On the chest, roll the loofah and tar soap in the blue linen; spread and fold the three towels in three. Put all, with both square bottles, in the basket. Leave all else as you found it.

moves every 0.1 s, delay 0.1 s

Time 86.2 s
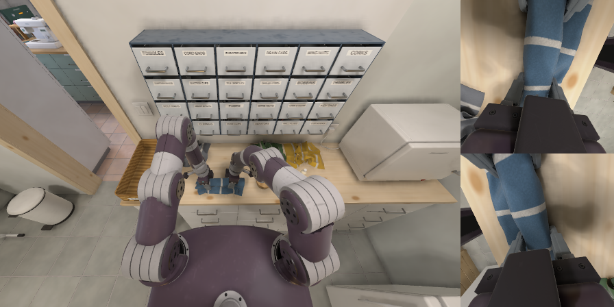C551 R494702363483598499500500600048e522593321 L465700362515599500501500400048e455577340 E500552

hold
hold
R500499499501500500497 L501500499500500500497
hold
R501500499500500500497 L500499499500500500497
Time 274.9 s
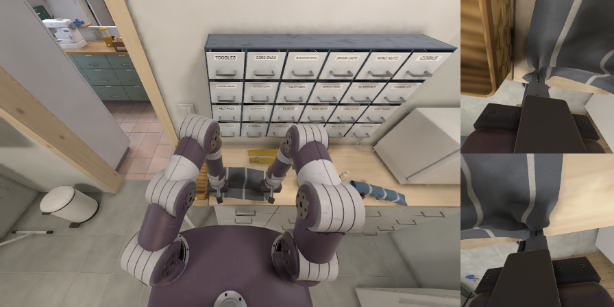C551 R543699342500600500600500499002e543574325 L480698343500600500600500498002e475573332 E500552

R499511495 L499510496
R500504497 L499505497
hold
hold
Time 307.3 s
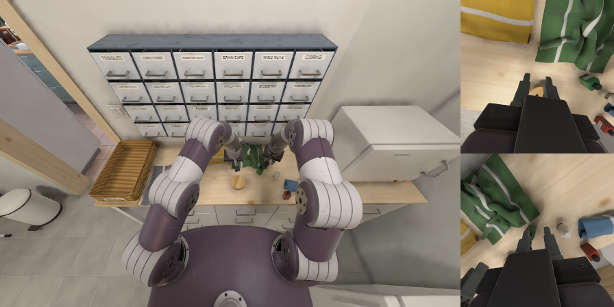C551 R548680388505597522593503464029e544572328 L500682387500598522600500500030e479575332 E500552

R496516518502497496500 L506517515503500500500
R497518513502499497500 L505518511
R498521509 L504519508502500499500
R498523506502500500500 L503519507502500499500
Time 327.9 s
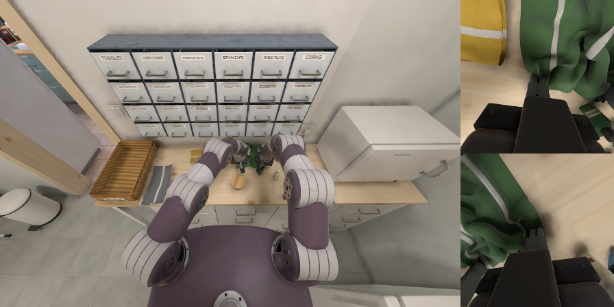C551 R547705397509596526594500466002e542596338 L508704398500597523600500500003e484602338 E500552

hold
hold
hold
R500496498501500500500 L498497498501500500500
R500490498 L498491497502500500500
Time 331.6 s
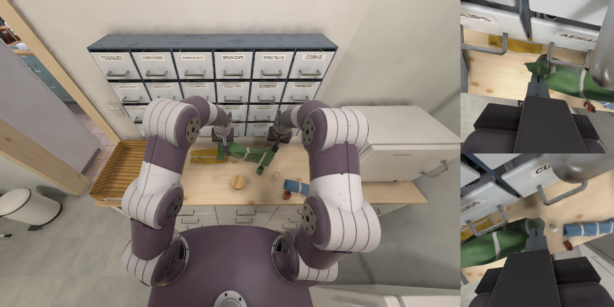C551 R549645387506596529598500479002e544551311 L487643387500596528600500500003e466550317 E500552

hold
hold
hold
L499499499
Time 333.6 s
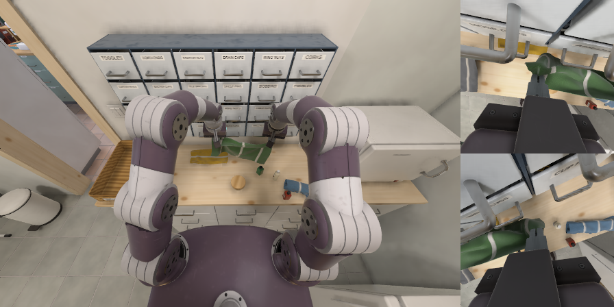C551 R542638387507595529598499479002e541549309 L477637387500596528600500500003e462547314 E500552

R493499499 L493499499
hold
hold
hold
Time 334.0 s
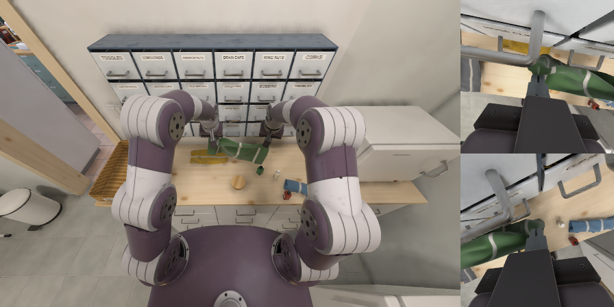C551 R539638387506596529598500479002e540549309 L475637387500596528600500500003e460546313 E500552

hold
B500501500
B500509500
B500522500
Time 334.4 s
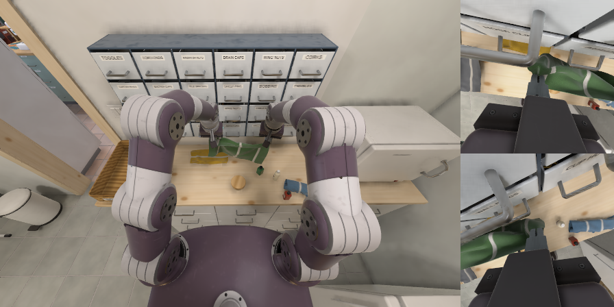C551 R539638387506596529598500479002e538549309 L474637387499596528600501500003e458546313 E500552

B500535500
B500547501
B500554501
B500559501
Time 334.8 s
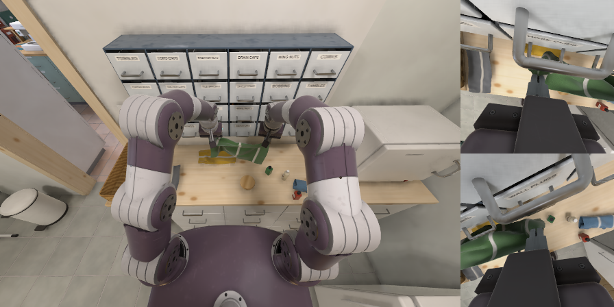C551 R538638387506596529598500479002e539549309 L474637387500596528600500500003e459546313 E500552

B500558501
B500554501
B500547501
B500536500
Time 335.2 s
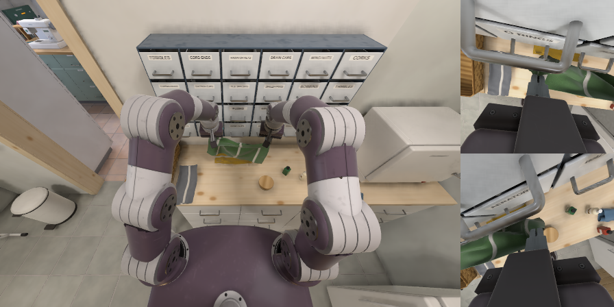C551 R540638387507595529598499479002e541549309 L475637387500596528600500500003e461546313 E500552

B500523500
hold
hold
hold
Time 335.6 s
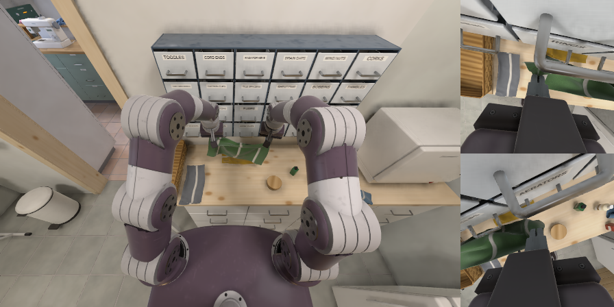C551 R540638387507596529598500479002e541549309 L476637387500596528600500500003e461546313 E500552

hold
R496498499
hold
hold
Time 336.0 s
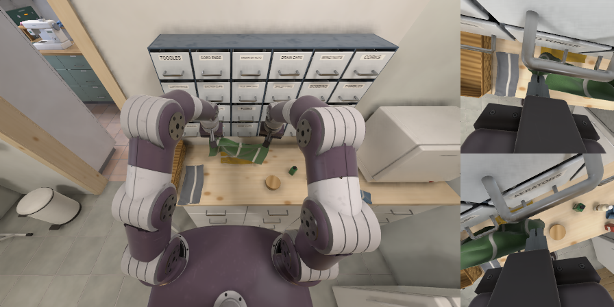C551 R539638387506596529598500479002e540549309 L475637387500596528600500500003e460546313 E500552

hold
hold
hold
hold
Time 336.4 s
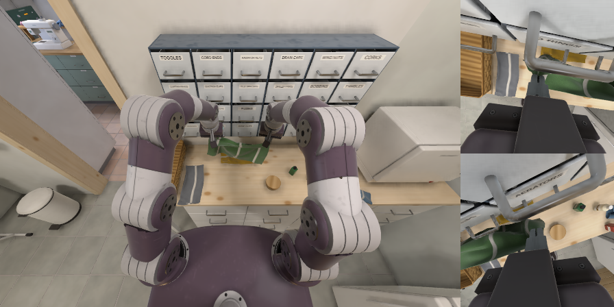C551 R539638387506596529598500479002e540549309 L475637387500596528600500500003e460546313 E500552

hold
hold
hold
hold
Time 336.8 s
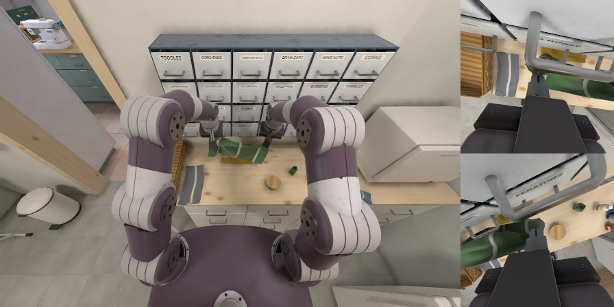C551 R539638387506596529598500479002e540549309 L475637387500596528600500500003e460546313 E500552

hold
hold
hold
hold
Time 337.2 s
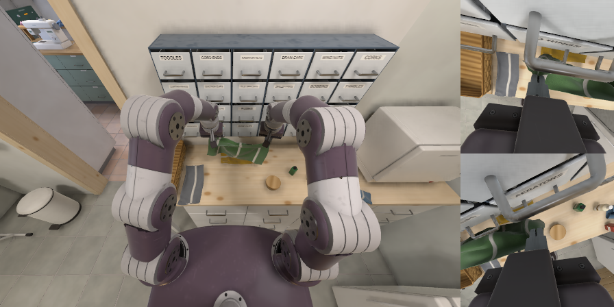C551 R539638387506596529598500479002e540549309 L475637387500596528600500500003e460546313 E500552

hold
hold
hold
hold
hold
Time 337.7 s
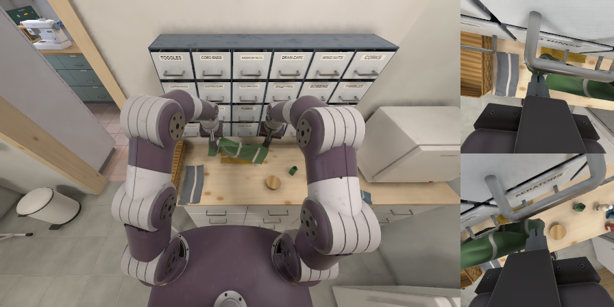C551 R539638387506596529598500479002e540549309 L475637387500596528600500500003e460546313 E500552

hold
hold
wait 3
R499504498 L499504498
R499511498499500500500 L499511498499500500500
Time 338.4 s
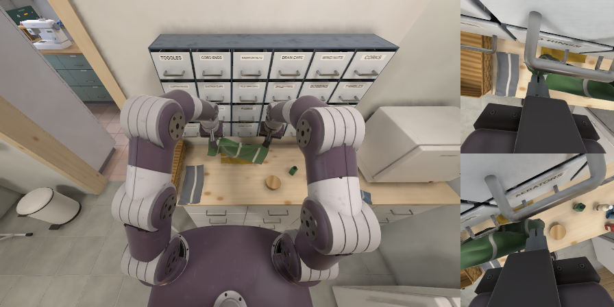C551 R539638387506596529598500479002e540549309 L475637387500596528600500500003e460546313 E500552

R499520496498500501500 L498520496498500500500
R498527493498500501500 L497526494498500500500
R498528488497500501500 L497527490497500500500
R497526483496500501500 L497525484496500500500
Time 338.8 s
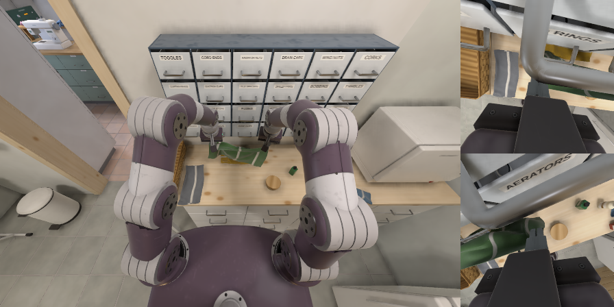C551 R539648385506596526598500479002e540553313 L474647385500597525600500500003e461550318 E500552

R497523478495500501500 L497523478495500500500
R496522475494500501500 L497523474494500500500
R496522475494499501500 L497522474495500500500
R497521476495499501500 L496521475495500500500
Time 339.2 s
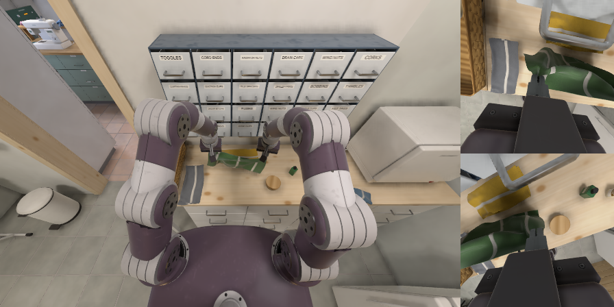C551 R537658377504598519598500479002e539554314 L473656377500598518600500500003e461552319 E500552

R497521475495500502500 L496521475495500500500
R497521475496500502500 L497521475495500500500
R497522476496500501500 L497521476495500500500
R497522476496500501500 L497521476496500500500
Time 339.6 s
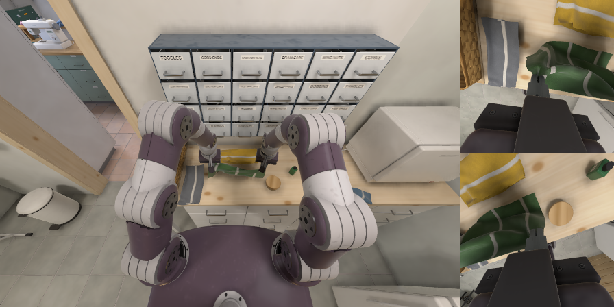C551 R536669365502599511598500479002e539558315 L472668366500600510600500500003e462555321 E500552

R497522476496500501500 L497522477496500500500
R497522477496500501500 L497523476496500500500
R497522478497500501500 L496522477497500500500
R497523479497500500500 L496522478497500500500
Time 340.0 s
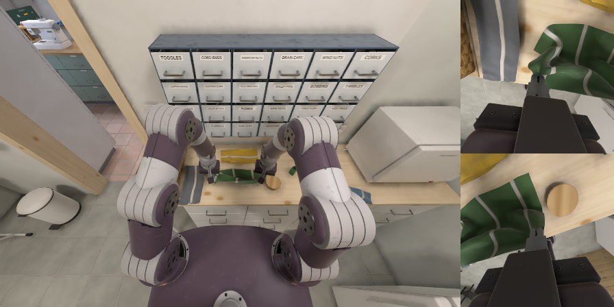C551 R535678357501600506598500479002e538561317 L471677357500600504600500500003e463558324 E500552

R497524479498500500500 L497524479
R496524481499500501500 L497524481499500500500
R497525482 L497525482499500500500
R498526484 L498526484
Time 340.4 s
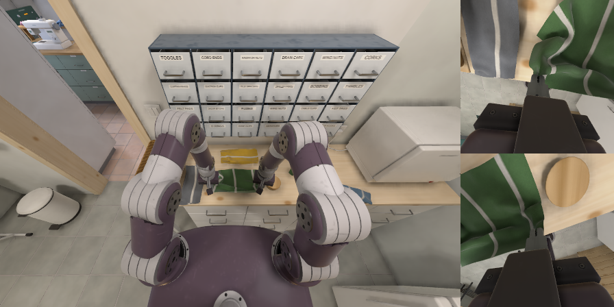C551 R534690347500600502598500479002e537569321 L469689347500600501600500500003e464566329 E500552

R499527486500500500500 L499527486
R500527489 L500527489
R500521493 L500521492
R500513496 L500513495500500500500
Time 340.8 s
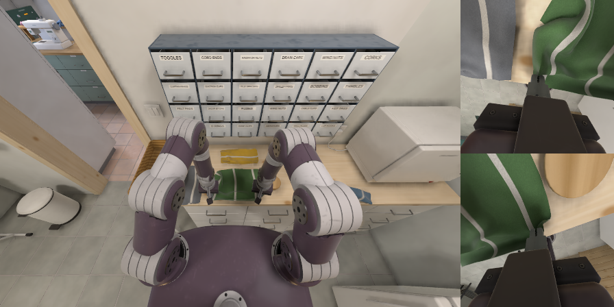C551 R533703342500600502598500479002e536578325 L469701342500600500600500500003e467576333 E500552

R500505497
L499501498
hold
hold
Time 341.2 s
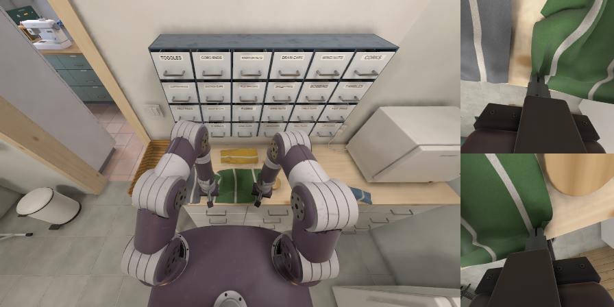C551 R533705341500600502598500479002e536579325 L469704342500600500600500500003e467578334 E500552

L500500499
hold
R499501500499499500500 L500501499
R499503501499498500500 L500503499
